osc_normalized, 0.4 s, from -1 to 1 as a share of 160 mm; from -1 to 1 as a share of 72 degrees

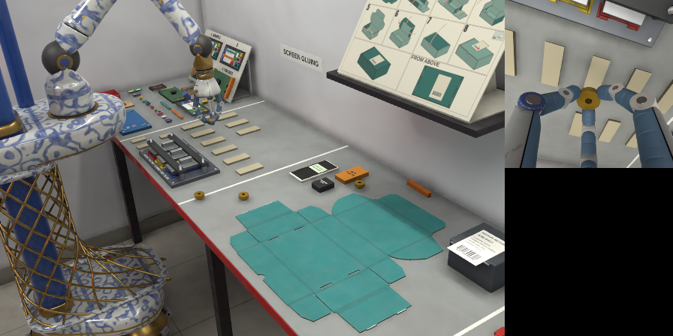R 469 -152 94, 1 -1 -100, 24 97 -1, 24, tips 0 -20 146, 17 10 146, -17 10 146. Base. Camera -224 -1746 808, 41 78 -47, 86 -50 -7

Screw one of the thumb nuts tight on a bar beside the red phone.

[-0.318, 0.165, 0.000, 0.003, 0.010, 0.592, 0.87, 0.000, 0.000, 0.000, 0.000, 0.000, 0.000, 0.000, 0.000, 0.000, 0.000, 0.000, 0.000]
